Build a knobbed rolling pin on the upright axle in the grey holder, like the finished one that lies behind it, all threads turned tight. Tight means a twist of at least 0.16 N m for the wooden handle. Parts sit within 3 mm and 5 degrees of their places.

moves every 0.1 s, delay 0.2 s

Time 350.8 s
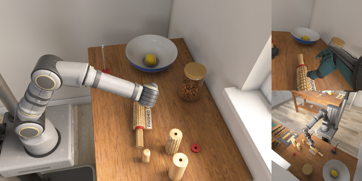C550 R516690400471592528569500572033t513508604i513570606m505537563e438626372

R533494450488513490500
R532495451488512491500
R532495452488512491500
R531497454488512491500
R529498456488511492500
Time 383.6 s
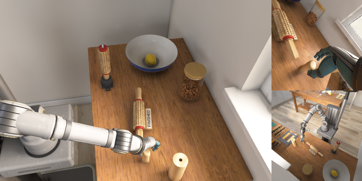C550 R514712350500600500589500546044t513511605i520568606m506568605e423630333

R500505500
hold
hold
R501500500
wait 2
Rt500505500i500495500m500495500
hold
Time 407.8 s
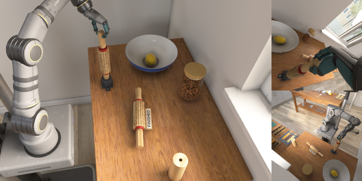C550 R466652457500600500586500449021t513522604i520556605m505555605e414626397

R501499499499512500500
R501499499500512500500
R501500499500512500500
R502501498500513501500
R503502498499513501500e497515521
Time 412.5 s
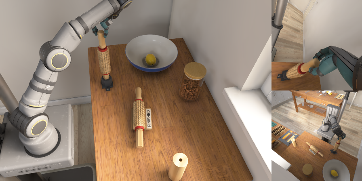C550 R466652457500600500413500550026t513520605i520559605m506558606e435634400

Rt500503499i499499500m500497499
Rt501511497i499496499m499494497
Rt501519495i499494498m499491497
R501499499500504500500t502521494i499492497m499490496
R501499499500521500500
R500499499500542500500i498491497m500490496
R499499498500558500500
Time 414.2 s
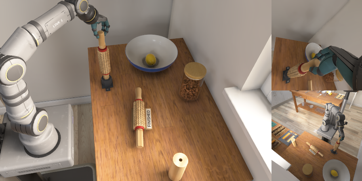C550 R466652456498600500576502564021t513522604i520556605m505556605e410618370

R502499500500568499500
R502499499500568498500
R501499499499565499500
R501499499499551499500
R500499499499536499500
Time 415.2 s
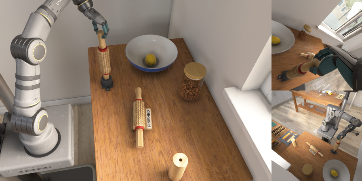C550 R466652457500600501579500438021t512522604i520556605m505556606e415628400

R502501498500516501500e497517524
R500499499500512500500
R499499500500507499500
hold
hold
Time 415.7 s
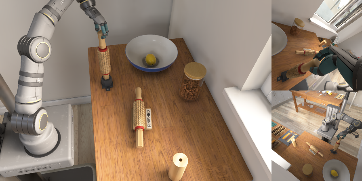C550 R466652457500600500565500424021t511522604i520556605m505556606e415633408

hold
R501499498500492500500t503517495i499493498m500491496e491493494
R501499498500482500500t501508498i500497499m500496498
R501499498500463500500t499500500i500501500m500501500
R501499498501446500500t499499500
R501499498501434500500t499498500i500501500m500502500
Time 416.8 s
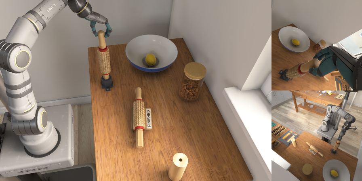C550 R466652456499600499598501519030t512518605i520560605m505560606e410618376

R501498498501428500500
R503499499502428500500i500499500
R503498500502427500500
R503497501503427500500
R502496502503427500500e523517564
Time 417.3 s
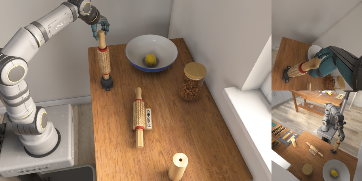C550 R466653456499600498533503594038t512514605i520565606m505565606e412618373

R501497502503429501500e534525564
R501499501502443501500
R501501499501460501500
R501501498501473501500
R500500498500479501500
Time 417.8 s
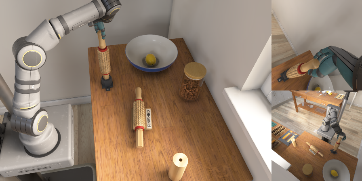C550 R466652457501600500443500582038t512514605i520564606m505565606e423626395

R500499499500481501500
R501500499500482500500
R501501499499482500500e521515508
R501500498500483500500e523513501
hold
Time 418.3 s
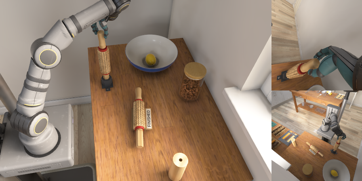C550 R466652457500600500420500561038t512514605i520564606m505565606e430632400

R501498498
hold
hold
hold
Rt500501500i500498500m500498500
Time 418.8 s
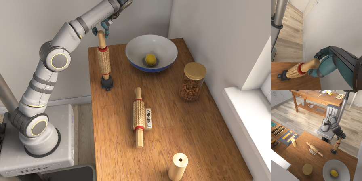C550 R466652457500600500413500550038t512514605i520564606m505565606e435634399

Rt500505500i500494500m500494500
hold
Rt500505500i500494500m500494500
Rt500505500i500493500m500494500
Rt500504500i500493500m500494500
Rt500502500i500498500m500494500
Rt500503499i500497499m500498499
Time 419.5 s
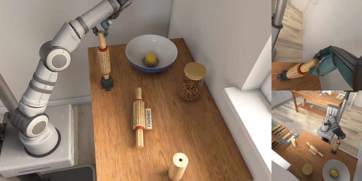C550 R466652457500600500414500550025t512519605i520556606m505557606e435634399

Rt501511498i499494498m500496498
Rt502518495i499490497m500493496
Rt502519495
R500499499500516500500t502519495i498490497m499492497
R500499499500539500500
R500499498500559500500i498489497m499491497
R500499497500568500500t502519494
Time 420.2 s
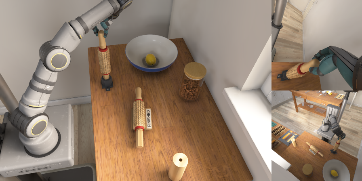C550 R466652457500600500418500558021t512521604i521554606m505555605e430630396

R501500497500571500500t503520494
R501500497501572500500m500491496
R501500498501573500500
R501500499501572499500
R501499500501572499500
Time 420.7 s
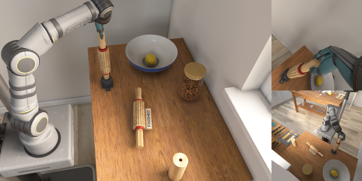C550 R466652456499600499503501600021t512521604i521554606m505555605e413619375

R501499500501572499500
R502499501501573498500
R502499501501573498500
R502499501500573498500
R502499500500573499500
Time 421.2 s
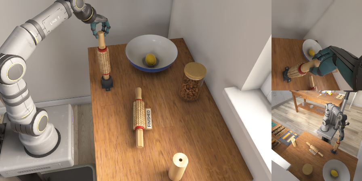C550 R466652456498600499587502549021t512521604i521554606m505555605e410618374

R502499499500574499500
R501499499499573499500
R500500499499557499500t504520494i497489496m500491497
R500500499499534499500
hold
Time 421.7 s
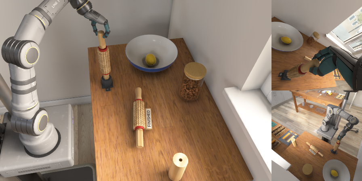C550 R466652457499600501586501450021t512521604i521554606m505555605e415627399

hold
hold
hold
R500499499500496500500t502513497i499492498m500494498
R500499498500488500500t500503500i500498500m500499500
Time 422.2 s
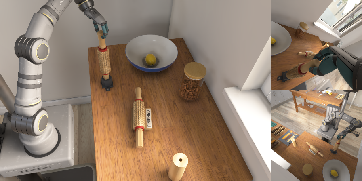C550 R466652457500600500575500433021t512521605i520554606m505555605e416629402

R501499498500470500500t500499500i500501500m500501500
R501499498500451501500t499499500i500501500m500502500
R501499498500437500500t500498500i499502500m500502500
R500500499500431500500i500502500m500503500
R499500499501430500500t500494499i499508499m500507499
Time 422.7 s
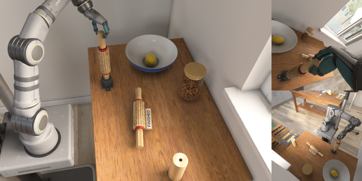C550 R466652456499600500594501465025t513518605i521556606m505556606e413622389

R500499499501430500500i500508499m500507499
R501499499501430499500t500497500m500506500
R502498499501430499500i500503500
R502498499502430499500
R503498499502430500500
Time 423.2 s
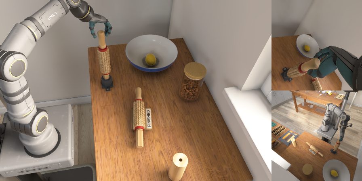C550 R466653456499600499579502562038t513513604i520564605m505564605e409618370

R503498500502429500500
R503498500502429500500
R502498501502428501500e533515551
R501498500502428501500
R501499501501428501500
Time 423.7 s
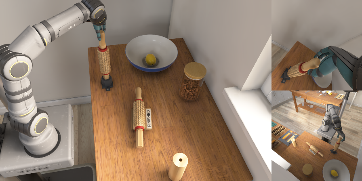C550 R466653456501600499490502599038t513514605i520565605m505565605e417620381

R501499500501432501500
R501501498500451501500
R501501497
R500500497500490501500
hold
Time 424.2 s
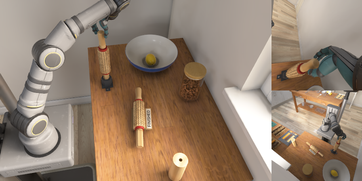C550 R466652457501600500416501554038t513514605i520565605m505565605e434633398

hold
hold
Rt500507500i500495500m500495500
hold
Ri500495500m500495500
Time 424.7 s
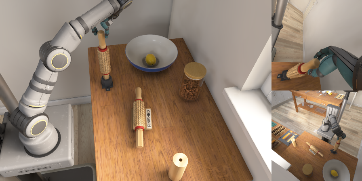C550 R466652457500600500413500550037t513515605i520564605m505564606e435634399

Rt500505500i500495500m500494500
Rt500505500i500495500m500495500
Rt500505500i500495500m500494500
Rt500502499i500499500m500498499
Rt500509497i499497499m500496498
Rt501517495i499494498m500493497
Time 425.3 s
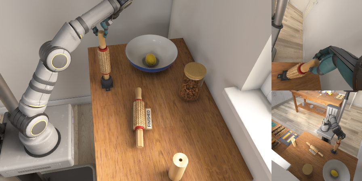C550 R466652457500600500413500550023t513522605i520557605m505557605e435634399

Rt502521493i499491497m500491496
R500499499500512500500t502519494
R500499499500534500500i498491497m499490496
R500499498500555500500
R500499497500567500500t502519494i498491498
R501499497501571500500
R501500497501572500500
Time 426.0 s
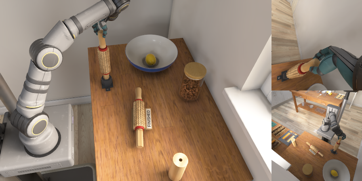C550 R466652457500600499440501580021t513523604i520556605m505557605e423624389

R501500498501572500500
R501500499501572500500
R501499500501572499500
R501499501501572499500
R501499501501572498500
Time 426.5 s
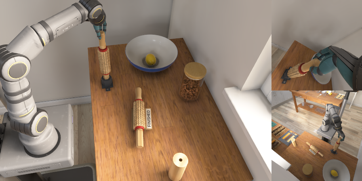C550 R466653456499600499539502592021t513523604i520556605m505557605e410618370

R502499501500573498500
R502499500500574498500
R502499500500574499500
R502499499500574499500e510520565
R502499499499573499500
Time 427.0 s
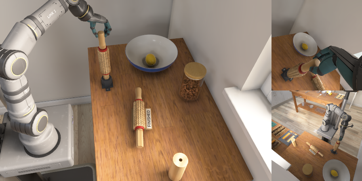C550 R466652456499600500599501513021t513523604i520556605m505557605e411619381

R500500499499560499500
R499500499499538499500
hold
hold
hold
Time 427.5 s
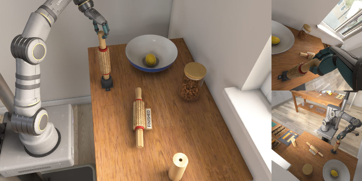C550 R466652457500600501576500435021t512523604i520556605m505557605e415629402

hold
R501499499500495500500t501514496i499493498m500493498
R501499499500488500500t500505499i500498499m500498499
R501499499500470500500t500499500i500501500m500501500
R501499499500451500500t500499500i500501500m500501500
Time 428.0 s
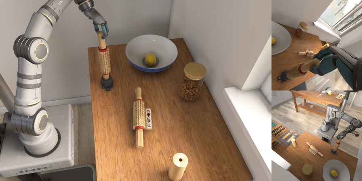C550 R466652456500600500576500435022t513523604i520556605m505557605e415628401

R501499498500437500500t500498500i500502500m500502500
R500500498500431500500t499498500i500502500m500502500
R500500499500430500500t500494500i500506500m500506500
R500499499501429500500t500494500i500506500
R500499499501430500500m501504500
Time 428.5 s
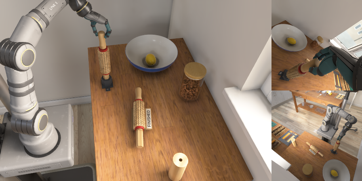C550 R466653456499600499600501505027t513519605i520559605m505560605e411619379

R501498498502430499500i500502500
R502498499502430499500
R503498499502430500500
R503498500502429500500
R502498501502429500500
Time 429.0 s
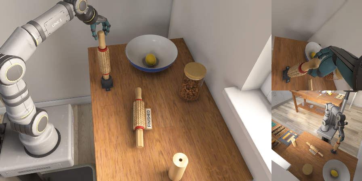C550 R466653456500600498548502588038t513514605i520565605m505565605e411618371

R502498501502429500500
R502498501502429501500
R501499500501428501500
R501500499501432502500
R501501498500451502500
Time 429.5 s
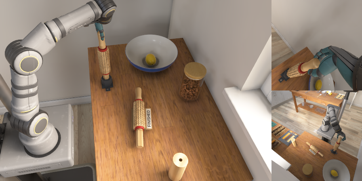C550 R466652456501600499451501587038t513514605i520565605m506565605e424624390

R501501497500473502500
hold
hold
hold
hold
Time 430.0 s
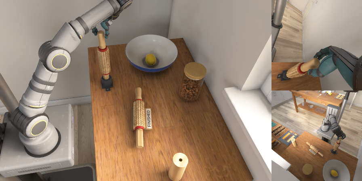C550 R466652456500600500414500550038t513514605i520565605m506565605e435633398

Rt500506500i500495500m500495500
hold
Ri500495500m500495500
Rt500505500i500495500m500495500
Rt500504500i500495500m500495500
Rt500504500i500495500m500495500
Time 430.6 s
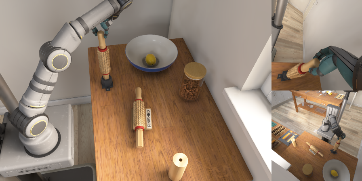C550 R466652456500600500413500550025t513520605i520558605m506559605e435634399

Rt500503499i500498499m500498499
Rt501511497i499496499m500496498
Rt501518495i499493498m499493497
Rt502520494i498492498m499491497
R501499499500512500500i499490497e487489494
R501499499500534500500m500490496
R500499499500555500500
R500499497500567500500
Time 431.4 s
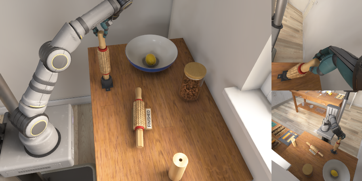C550 R466653457500600500417500556021t513523604i520556605m505557605e431630397

R500499497500571500500
R501499497501572500500
R501499498501572499500
R501499499501572499500
R501499500501572499500
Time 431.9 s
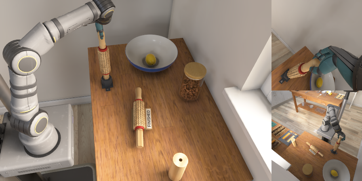C550 R466653456499600499498501600021t513523604i521556605m505557605e413618375

R501499500501572499500
R502499500501573498500
R502499500500573498500
R502499500500574498500
R502499500500574498500
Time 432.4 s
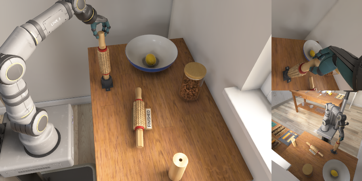C550 R466653456498600499585502552021t513522604i521556605m505557605e410618373

R502499500500573498500e510520565
R502499499499573499500
R500499499499560499500
R499499499499538499500
hold
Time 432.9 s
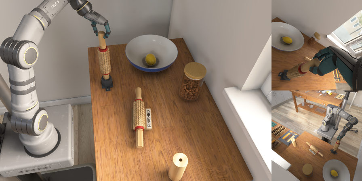C550 R466653456499600501588501452021t512522604i521556605m505557605e414626398

hold
hold
R501499499
Rt502515496i498493498m500493498
R501499499500496500500t501505499i499498500m500498500
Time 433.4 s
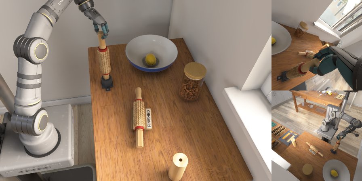C550 R466653456500600500575500434021t512522604i521556605m505557605e415629402

R501499499500489500500t500499500i500501500m500501500
R501499499500470500500t500499500
R501499499500451500500t500498500i500502500m500502500
R501499498500437500500t500498500i500502500m500502500
R500499498501431500500t500494500i500506500m500506500
R500500499501430500500t500494500i500506500m500506500
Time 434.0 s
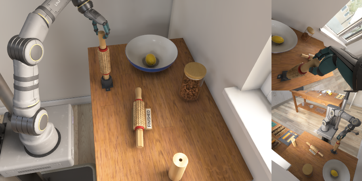C550 R466653457500600500594500465026t513520605i521558605m505559605e412622389

R500500499501429500500m500504500
R500499499501429499500t500498500i499502500
R501498499501430499500
R502498499502430499500
R503498499502430500500
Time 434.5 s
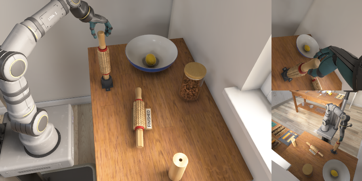C550 R466653456499600499578502562038t513514605i520564605m505564605e409618370

R503498500502430500500
R502498501502429500500
R502498501502429500500
R502498501502428501500e541523557
R501499500501428501500
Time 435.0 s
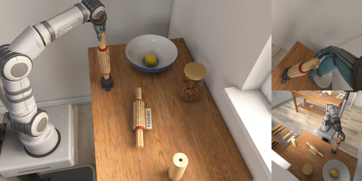C550 R466653456501600499490501599038t513514605i520564605m505564605e417620381

R501500500500432501500
R500501498500451501500
R501502497500473502500
hold
hold
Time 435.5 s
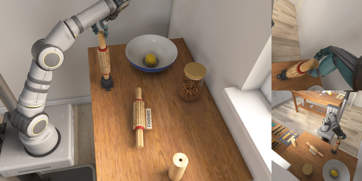C550 R466652457501600501416501554038t513514605i520564605m505564605e433633399

hold
hold
Rt500506500i500495500m500495500
hold
Rt500506500m500495500
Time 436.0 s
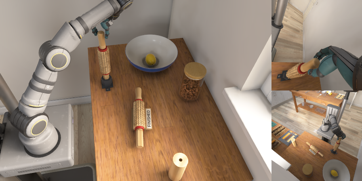C550 R466653457500600500413500550036t513515605i520563605m505564605e435633399

Rt500505500i500495500m500495500
Rt500505500i500495500m500495500
Rt500505500m500495500
Rt500506499i500498500m500497499
Rt502518495i499493498m500493497
Rt503529488i498487495m499487494
Rt503531486i498485494m499485493
R500499499500511500500t503532486i498483494m499484493
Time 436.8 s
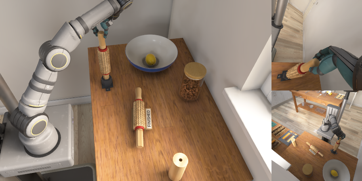C550 R466653457500600500413500550021t513523605i520557605m505556605e435634399

R500498499500530500500t503530487
R500498498500548500500t504530487
R500498497500558500500
R500499497500561500500
R501499498500562500500
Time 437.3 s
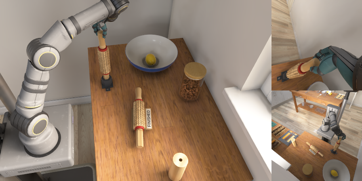C550 R466653457500600500443500582020t512523604i521556605m504556605e424624390

R501499498500562500500
R501499499501562499500
R501499499501562499500
R500499500501562499500
R501499500501562499500
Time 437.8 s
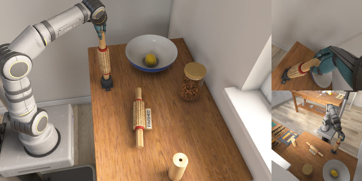C550 R466653456499600499529501596020t512524604i521556605m504556605e411618372

R501499500500562499500
R502498500500555499500
R502498500500543499500t506531486
R502499500501531499500
R501499500501525499500
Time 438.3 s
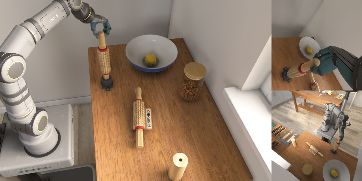C550 R466653456499600500590501544020t512523604i521556605m504556605e410618373

R501499499500522500500
R501499499500521500500
R501499499500520500500
R501499499500520500500
R501499499500521500500
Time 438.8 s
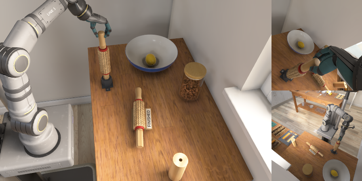C550 R466653456500600500599500513020t513524604i521556605m504555605e411619378

R501499499500521500500
R501499499500521500500
R501499499500520500500i496482494
R501499499500520500500
R501499499500520500500
